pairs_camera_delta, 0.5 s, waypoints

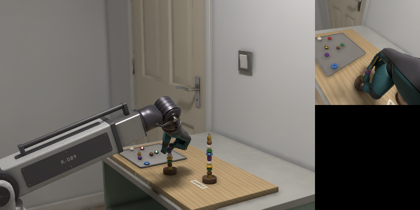R 41 164 1644, -24 88 42, 63 -18 75, 0, tips 18 34 104, 19 59 104, 7 33 77, -8 30 70, -17 31 62. Base. Camera 615, -3 -98 -22

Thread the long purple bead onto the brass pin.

position x=+0 y=-13 z=-3 thumb thumb_x=+0 thumb_y=-3 thumb_z=+0 index index_x=+0 index_y=+2 index_z=+1 middle middle_x=+0 middle_y=+0 middle_z=+0 ring ring_x=+0 ring_y=+0 ring_z=-1 little little_x=+0 little_y=+0 little_z=-1 | base forward=+0 left=+0 turn_left=+0.0
